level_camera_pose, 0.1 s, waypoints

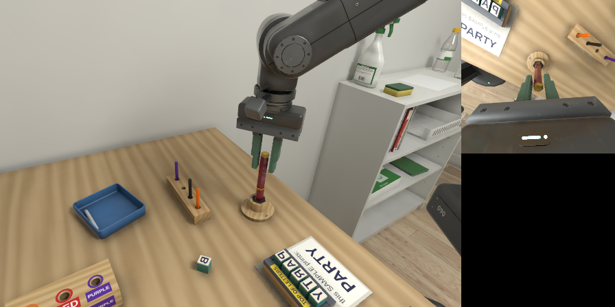R 82 292 451, 0 100 0, -93 0 36, 23. Camera 414, 3 52 85, 100 -6 0
R520573363500600500407500536023

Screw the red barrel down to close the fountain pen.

R521573363500600500411500455023
